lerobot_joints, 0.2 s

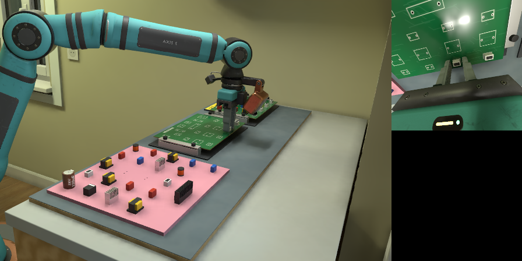R joints -29 18 80 0 82 38, 745 377 51, 0 0 -100, 15 99 0, 27. Camera 975 -674 409, -29 90 -33, 95 32 5
{"j1.pos": -28.9, "j2.pos": 18.2, "j3.pos": 79.8, "j4.pos": -0.2, "j5.pos": 81.8, "j6.pos": 37.5, "grip.pos": 24}

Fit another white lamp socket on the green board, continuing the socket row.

{"j1.pos": -28.9, "j2.pos": 18.1, "j3.pos": 79.1, "j4.pos": -0.2, "j5.pos": 82.5, "j6.pos": 37.5, "grip.pos": 24}
